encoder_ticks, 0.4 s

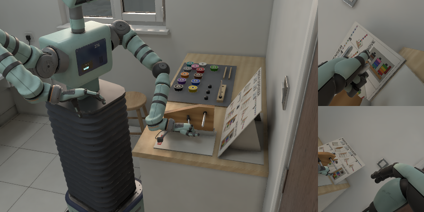R joints 9 137 -30 127 -113 -39 -121, 397 -303 339, 35 36 -87, 61 61 50, 81, tips 13 -10 103, 18 89 104, 3 90 105. L joints 65 14 -90 64 139 107 -101, 599 87 41, 54 34 -77, -72 -29 -63, 0, tips 46 -84 66, 20 -39 47, 4 -38 45. Torso joints 290. Base. Camera 1145 -892 875, -52 69 -51, 81 58 -5
2149,3612,1710,3492,764,1605,670,81,13,-10,103,18,89,104,3,90,105,2783,2210,1021,2771,3633,3271,896,0,46,-84,66,20,-39,47,4,-38,45,290,0,0,2048

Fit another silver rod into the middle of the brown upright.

2149,3612,1711,3492,764,1606,669,81,13,-10,103,18,89,104,3,90,105,2775,2225,1025,2794,3627,3252,915,0,45,-84,66,20,-41,47,4,-39,44,290,0,0,2048
